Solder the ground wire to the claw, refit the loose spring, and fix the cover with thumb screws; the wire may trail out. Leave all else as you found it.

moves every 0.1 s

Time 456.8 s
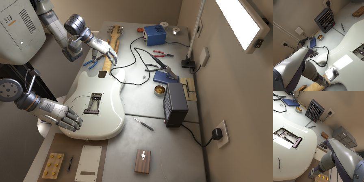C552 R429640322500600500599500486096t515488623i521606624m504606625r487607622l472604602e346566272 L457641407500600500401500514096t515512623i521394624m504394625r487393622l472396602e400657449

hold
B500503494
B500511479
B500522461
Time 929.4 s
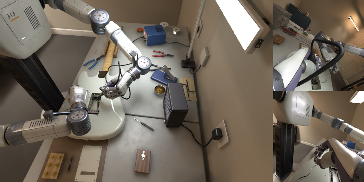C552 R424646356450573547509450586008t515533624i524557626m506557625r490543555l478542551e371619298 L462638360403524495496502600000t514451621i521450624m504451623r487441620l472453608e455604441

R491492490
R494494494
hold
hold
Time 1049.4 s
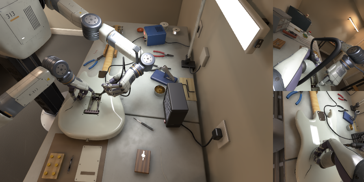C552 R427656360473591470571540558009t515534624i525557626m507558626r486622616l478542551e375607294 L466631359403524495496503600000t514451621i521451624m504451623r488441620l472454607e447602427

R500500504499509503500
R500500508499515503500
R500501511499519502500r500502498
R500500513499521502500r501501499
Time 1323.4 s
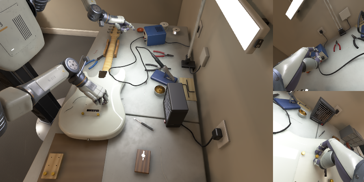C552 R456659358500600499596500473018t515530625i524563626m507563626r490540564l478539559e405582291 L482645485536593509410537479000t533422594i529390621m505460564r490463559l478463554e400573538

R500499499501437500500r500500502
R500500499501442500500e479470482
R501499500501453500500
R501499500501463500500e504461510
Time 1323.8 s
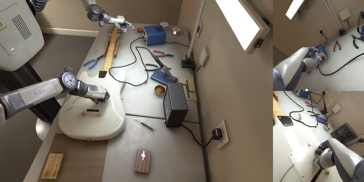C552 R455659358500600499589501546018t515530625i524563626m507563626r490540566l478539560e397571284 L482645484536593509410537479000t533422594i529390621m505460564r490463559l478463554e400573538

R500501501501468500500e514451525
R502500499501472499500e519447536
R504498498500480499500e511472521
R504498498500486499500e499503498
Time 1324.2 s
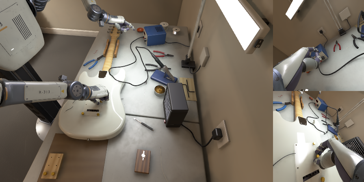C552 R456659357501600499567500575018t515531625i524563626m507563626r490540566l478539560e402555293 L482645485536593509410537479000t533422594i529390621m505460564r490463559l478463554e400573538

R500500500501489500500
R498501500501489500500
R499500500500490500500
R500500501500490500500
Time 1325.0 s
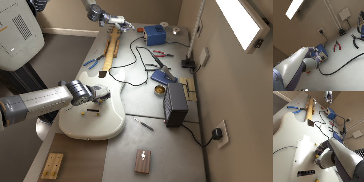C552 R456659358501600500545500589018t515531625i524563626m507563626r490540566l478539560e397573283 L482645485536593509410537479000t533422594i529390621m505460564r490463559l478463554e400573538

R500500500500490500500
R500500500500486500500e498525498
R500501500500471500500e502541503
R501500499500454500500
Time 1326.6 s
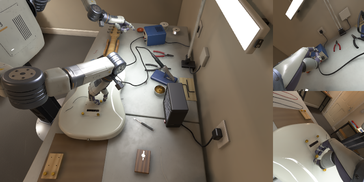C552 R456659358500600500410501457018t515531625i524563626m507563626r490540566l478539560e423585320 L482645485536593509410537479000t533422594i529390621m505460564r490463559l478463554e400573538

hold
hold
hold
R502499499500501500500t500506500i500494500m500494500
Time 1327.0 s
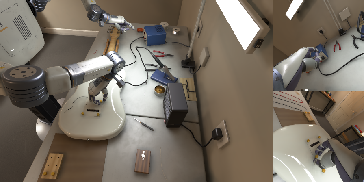C552 R456659358500600500412500453018t515531625i524563626m507563626r490540566l478539560e423585321 L482645485536593509410537479000t533422594i529390621m505460564r490463559l478463554e400573538

R502499498500502500500
R502499498500503500500t500506499i500494499m500494499
R501500499500503500500t500506499i500494499m500498499
R501500499500503500500t500501500i500495500
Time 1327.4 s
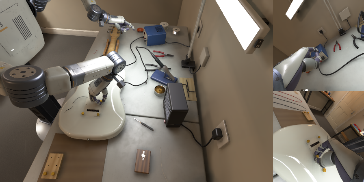C552 R457659357500600500410500455006t515536625i524556625m507559626r490540566l478539560e423585320 L482645485536593509410537479000t533422594i529390621m505460564r490463559l478463554e400573538

R500500499500506500500i500496500
R500500499500524500500t500503499i499500500m500497499
R500500499500544500500t501508497i499499499m499495498r500501499l501500499e493508484
R500500499500558500500t501513496i499497498m499493497r500500497l501500497
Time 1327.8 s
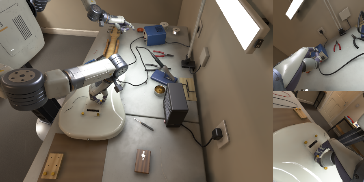C552 R457659357500600500402500481004t515537624i523554625m507559626r490540566l479539560e422587318 L482645485536593509410537479000t533422594i529390621m505460564r490463559l478463554e400573538

R500500499500561500500t501511496i499496498e484506467
R500500500501562500500t501511496i499496498m500492496r500500497l501500497
R500499500501563500500m500491496r500500497e475502455
R500499500501562500500r500500497l501500498
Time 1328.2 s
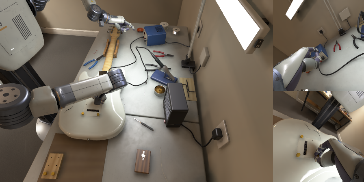C552 R456659357500600499418501557001t516539624i523553624m506559626r490540562l479539556e414590304 L482645485536593509410537479000t533422594i529390621m505460564r490463559l478463554e400573538

R500499500500562500500t500509497m499492497r500500497l500500498
R501499500500561499500t500510497m499491496l500500498e463496455
R501499500500561499500t499510497r500501497l500500498e463489459
R502499501501557499500l500501498
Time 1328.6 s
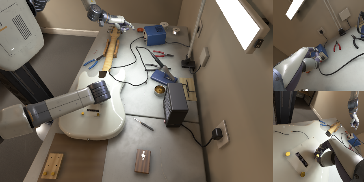C552 R456659357500600499482501598001t516540624i524554625m506559626r490540559l479539553e401588288 L482645485536593509410537479000t533422594i529390621m505460564r490463559l478463554e400573538

R502499501501553499500i499495498e476473476
R503499500501546499500e487464487 Le500498500
R503499500500537498500r499501499l500501499
R503499500500529499500
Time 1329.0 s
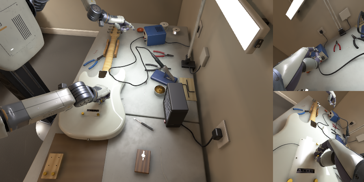C552 R455659357499600500542500591001t516539624i524553624m506558625r490541557l479541552e395577282 L482645485536593509410537479000t533422594i529390621m505460564r490463559l478463554e400573538

R503499499499525499500
R503500499500525499500t498511496m500493497r500502499l500501499e503479505
R502500500499526499500e498499498
R502500499499528500500
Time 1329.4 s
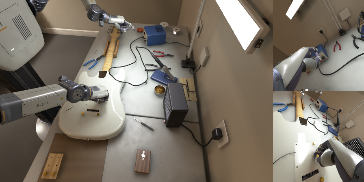C552 R455659357500600500569500572001t516539624i524553624m506557625r490543556l478542551e396570283 L482645485536593509410537479000t533422594i529390621m505460564r490463559l478463554e400572538

R503500499499531500500
R503500499499533499500
R503499499499541499500
R503500498499550499500e512529511
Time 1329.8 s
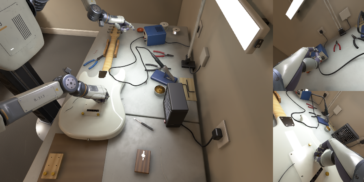C552 R455659358499600500593501537001t516539624i524553624m506557625r490543556l478542551e394581281 L482645485536593509410537479000t533422594i529390621m505460564r490463559l478463554e401572538

R504500498499559499500
R504499498499562499500t497511496i499497499e532524533
R503499498498564499500e536523540
R503499498498564500500
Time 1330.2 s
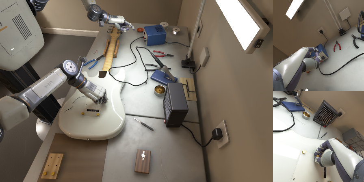C552 R456659358500600502593501463002t515538624i524552624m506557625r490543556l478542551e404590291 L482645485536593509410537479000t533422594i529390621m505460564r490463559l478463554e400572538

R503500497498564500500e532520546
R502500497498562501500e531502546
R501500497498563501500t499513495i499500500m500495497e530487545
R501499497498562501500e527479543
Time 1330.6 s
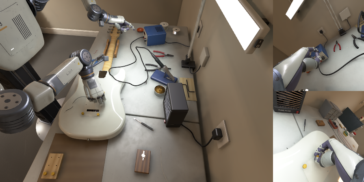C552 R457659358500600501538501407002t514537624i523551624m506557625r490543556l478542551e415593307 L482645485536593509410537479000t533422594i529390621m505460564r490463559l478463554e401572538

R500499498498547500500e518480530
R500499498498525500500
hold
R499499497499501501500
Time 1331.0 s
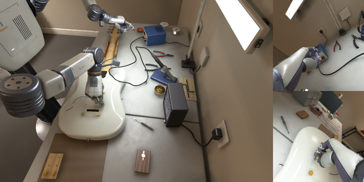C552 R457659358501600500496500400002t514538624i523552624m506558625r490543556l478542551e420588315 L482645485536593509410537479000t533422594i529390621m505460564r490463559l478463554e400572538

hold
R500500500500500500500
hold
hold
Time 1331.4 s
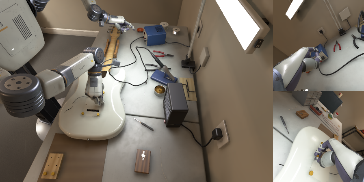C552 R457659358501600501496501400002t514538624i523552624m506558625r490543556l478542551e420589315 L482645485536593509410537479000t533422594i529390621m505460564r490463559l478463554e400572538

hold
R500500500500500500500
hold
hold
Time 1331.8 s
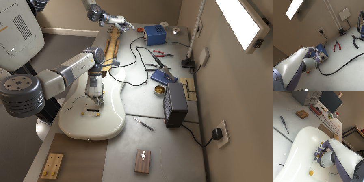C552 R457659358501600501496501400002t514538624i523552624m506558625r490543556l478542551e420589315 L482645485536593509410537479000t533422594i529390621m505460564r490463559l478463554e400572538

Ri500498500m500492497
Rt500510497i500499500
R500500500499499501500t500508498i500501500m500494498e499507500
Re498514500
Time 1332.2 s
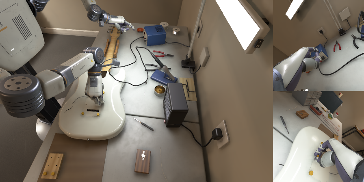C552 R457659358501600501496501400002t514538624i523552625m506558625r490543556l478542551e420589315 L482645485536593509410537479000t533422594i529390621m505460564r490463559l478463554e400572538

Re496520498
R500500498500499500500t500503499i500499500m500497499e496517497
R500499497500498500500t500499500m500501500e496512496
R500499497500498500500t500497500i500502500m500503500e497506496
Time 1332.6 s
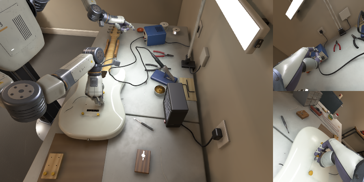C552 R457659358500600500498500400004t514537625i523553625m506559626r490543556l478542551e419595314 L482645485536593509410537479000t533422594i529390621m505460564r490463559l478463554e400572538

R500500498500497500500t500496500i500505500m500505500
R499500499500482500500t500496499i500509500r500499502l500499501
R499500500500461500500t500496500i500507501m500502500r500498506l501498505
R499500500500444500500t501498500i500505501r500499505l500498504e489477472
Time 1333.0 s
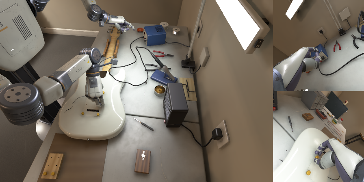C552 R457659357500600500519500402016t514531624i523561625m506563626r490542558l478541552e417594310 L482645485536593509410537479000t533422594i529390621m505460564r490463559l478463554e400572538

R499500500500439499500r500499503l501498504
R499499499500438499500r500500502l501498503e478473461
R499499500500439500500r500500502l501499503
R500499500500438500500r500500502e469476459
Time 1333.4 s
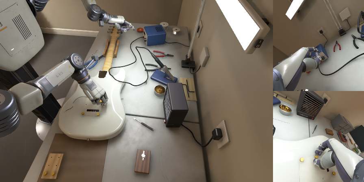C552 R457659357500600500583500444017t515530624i523563625m506563626r490541562l479538557e410584297 L482645485536593509410537479000t533422594i529390621m505460564r490463559l478463554e400572538

R499500500500437500500r500500502
R499500499500438500500r500500502l500500501e468475467
R499500499501438500500r500500502
R501499499501446500500l500501501e484467488
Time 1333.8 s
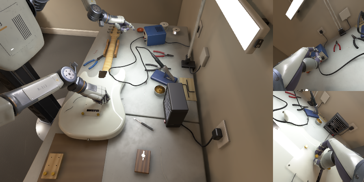C552 R456659357500600499598501521017t515530624i523563626m506563626r490541565l479538559e398576285 L482645485536593509410537479000t533422594i529390621m505460564r490463559l478463554e401572538

R502499499501459500500r500499501
R502499500501470500500
R500500501501473500500e513457523
R501500500501475500500e521446539
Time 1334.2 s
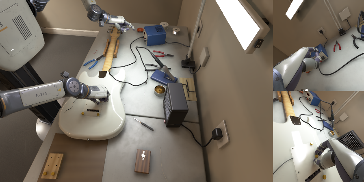C552 R456659357500600500577500564017t515530624i523563626m506563626r490540566l479539559e399563287 L482645485536593509410537479000t533422594i529390621m505460564r490463559l478463554e400572538

R503499498500481499500e515462529
R504498498500487499500e504492507
R500500500500489500500e493521484
R498501500500489500500
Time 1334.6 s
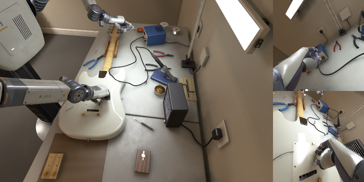C552 R457659357500600500562500578017t515530624i523563626m506563626r490540566l479539559e402556292 L482645485536593508410537479000t533422594i529390621m505460564r490463559l478463554e400572538

R499500500500490500500
R500499500500490500500e490532482
R500500501500490500500
R500500499500490500500
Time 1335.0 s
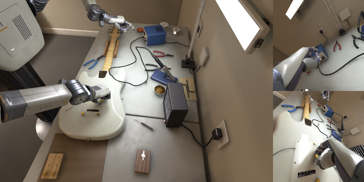C552 R456659357500600499551500586017t515530624i523563626m506563626r490540566l479539559e398568285 L482645485536593509410537479000t533422594i529390621m505460564r490463559l478463554e400572538

R500500499500490500500e494522492
R500500499500490500500
R500501500500490500500e496522494
R500499501500491500500
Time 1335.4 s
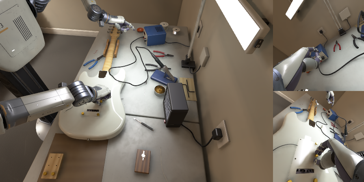C552 R456659357501600499540500592017t515530624i523563626m506563626r490540566l479539559e396575283 L482645485536593509410537479000t533422594i529390621m505460564r490463559l478463554e400573538

R501500500500481500500e499531499
R500502500500464500500
R501501499500449500500
R501499500500440500500
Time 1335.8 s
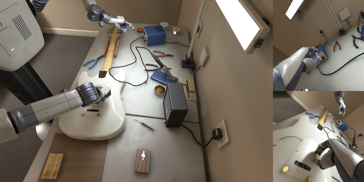C552 R456659357501600499502501600017t515530624i523563626m506563626r490540566l479539559e398587285 L482645485536593509410537479000t533422594i529390621m505460564r490463559l478463554e400572538

R501500501500438500500e537511540
R500500501500437500500
R501500501499437500500e536499548
R500500501499437500500e533493549
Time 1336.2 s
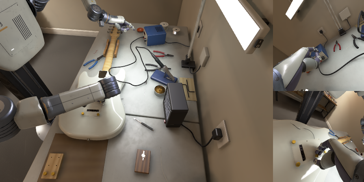C552 R457659357501600501430500572018t515530624i523563626m506563626r490540566l479539559e411591299 L482645485536593509410537479000t533422594i529390621m505460564r490463559l478463554e400572538

R501500501498437500500
R501500500498438500500e524488545
R501500500498437500500
R500500499499437499500e515486531
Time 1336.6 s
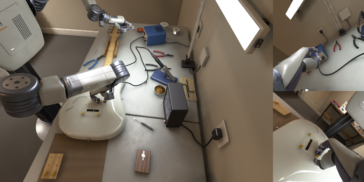C552 R457659357500600501400500500018t515530624i523563626m506563626r490540566l479539559e421587316 L482645485536593509410537479000t533422594i529390621m505460564r490463559l478463554e401572538

R500500500499447500500
R500499500499468500500
R500500500
hold
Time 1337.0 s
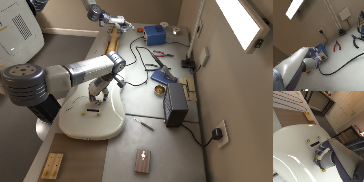C552 R457659357500600500412500453018t515530624i523563626m506563626r490540566l479539559e423584321 L482645485536593509410537479000t533422594i529390621m505460564r490463559l478463554e400572538

hold
hold
hold
R500500501500501500500t500505500i500494500m500494500
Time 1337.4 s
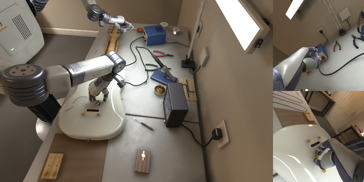C552 R457659357500600500412500453018t515530624i523563626m506563626r490540566l479539559e423584321 L482645485536593509410537479000t533422594i529390621m505460564r490463559l478463554e400572538

R500501501500502500500
R499501501500503500500t500505500i500494500m500494500
R500500501500503500500t500505500i500494500
R500500500500503500500t500505500i500494500m500499499
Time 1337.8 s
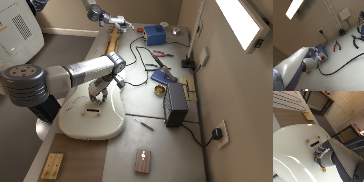C552 R456659357500600500410500456006t515536625i524556626m507558626r490540566l479539559e423585321 L482645485536593509410537479000t533422594i529390621m505460564r490463559l478463554e400572538

R500500500500506500500t500503499i500498499m500497499
R500500500500524500500t500507497i499497498m499494497r500500499l500500499
R500500500500544500500t501509496i499497497m499493497r500500497l501500497e493507484
R500500499500558500500i499496498
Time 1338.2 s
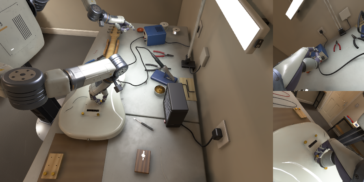C552 R457659357500600500402500482003t515537624i524554625m506557625r490540565l479539558e422587318 L482645485536593509410537479000t533422594i529390621m505460564r490463559l478463554e401572538

R500499499500561500500m500495498r500500497l501501497e484506466
R499499499501562500500r500500497
R499499500501562500500r500500497l500500498e475503454
R500499500501562500500t501509497i498495498m500494497r500500497l500500498
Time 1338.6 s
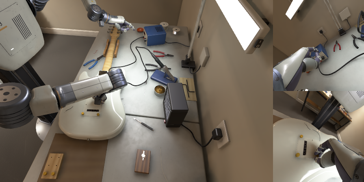C552 R456659357500600500418500557003t515537624i524554625m506556625r490540561l479540555e415589304 L482645485536593509410537479000t533422594i529390621m505460564r490463559l478463554e401572538

R500499500500562500500t501510497r500500497l500500498e468496454
R500499500500562500500i499494498l500501498
R500499500500561499500t501511497r500501498l500501498e465486460
R500499500501557499500
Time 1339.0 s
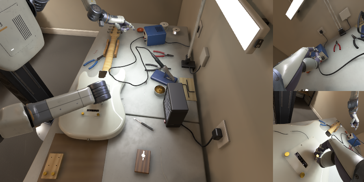C552 R456659357500600499483501598002t516538624i524554625m506556625r490540558l479541552e402587288 L482645485536593509410537479000t533422594i529390621m505460564r490463559l478463554e400572538

R500498501501552499500e477473477
R501499501501545500500i498493497m499493497r499501499l500501499e489465490
R501499501501535500500
R501499501501527500500
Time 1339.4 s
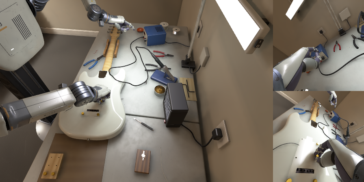C552 R456659357500600499540501591002t516538624i524554625m506555625r490541557l478542551e396576283 L482645485536593509410537479000t533422594i529390621m505460564r490463559l478463554e401572538

R501499501500523500500t501512496i498494498m500494498r500502499
R501499500500522500500e507466512
R500499500500521500500e504479508
R499500501500524500500e494510493
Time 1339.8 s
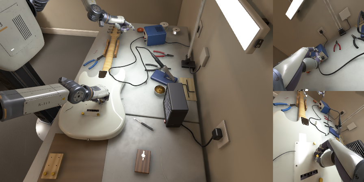C552 R456659357500600500564500576002t516538624i524554625m506555625r490543556l478542551e398565286 L482645485536593509410537479000t533422594i529390621m505460564r490463559l478463554e400573538

R500500501500529500500e488536484
R501500500500535500500
R501499500500539500500
R501499501500547500500
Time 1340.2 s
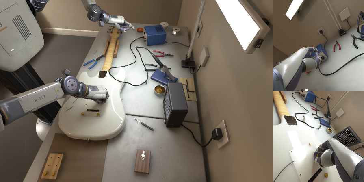C552 R456659358500600499589500545002t515538624i524554625m506555626r490543556l478542551e395578282 L482645484536593509410537479000t533422594i529390621m505460564r490463559l478463554e400572538

R501500501500556500500e516531514
R502500500500561499500
R502499500500562499500e534521536
R502499500500562500500
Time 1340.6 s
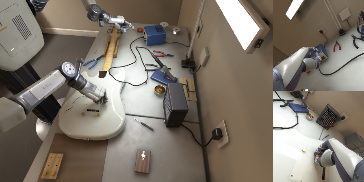C552 R456659358500600500596500473002t516537624i524554625m506555625r490543556l478542551e402589289 L482645485536593509410537479000t533422594i529390621m505460564r490463559l478463554e400572538

R502499500500562500500
R501500500499563501500e531516546
R501500500499563501500e532494547
R501500500499563501500e528485543
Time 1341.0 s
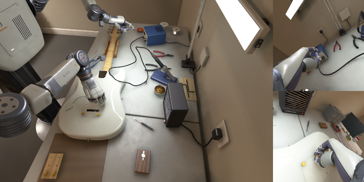C552 R456659358501600501548500412002t515537624i524553625m506555625r490543556l478542551e414594305 L482645485536593509410537479000t533422594i529390621m505460564r490463559l478463554e400572538

R501499500499557501500e522484537
R501499500500539501500e513490524
R501499500500518501500
hold
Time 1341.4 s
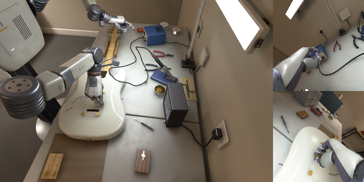C552 R456659358501600500497500400002t515537624i524553625m506555626r490543556l478542551e420590314 L482645485536593509410537479000t533422594i529390621m505460564r490463559l478463554e400572538

hold
hold
Re499504499
Re497511497
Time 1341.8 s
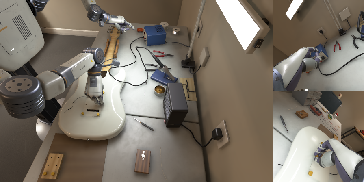C552 R456659358501600500496500400002t515537624i524553625m506555626r490543556l478542551e420590315 L482645485536593509410537479000t533422594i529390621m505460564r490463559l478463554e400572538

Re496519498
Rt501507498i499497499m500497499e496517498
R500500499500499500500t500499500i500499500m500499500
R500500499500498500500t500498500i500502500m500502500e498506498
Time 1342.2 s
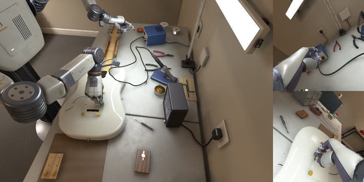C552 R456659358500600500497500400003t515536625i524554625m506556626r490543556l478542551e418596314 L482645485536593509410537479000t533422594i529390621m505460564r490463559l478463554e400572538

R500500500500497500500t500496500i500504500m500504500
R500500500500485500500t500494500i501509500m500508500r500499502l500499501
R500500500500465500500i500509500r500497503l501497503
R499500500500447500500t500498500i499505500m500503499r500498506l500499504e490477473
